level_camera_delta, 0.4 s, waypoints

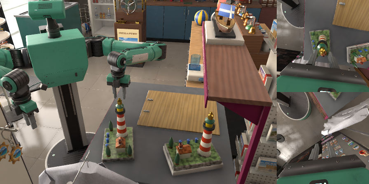R -458 618 749, 1 100 0, 80 -1 -61, 28. L -112 663 1020, 0 100 -1, 97 0 -22, 38. Base. Camera 954, -1 53 85, 100 2 0

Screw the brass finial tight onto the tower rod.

R500500500500500500500 L551472529500473500542 B500500500
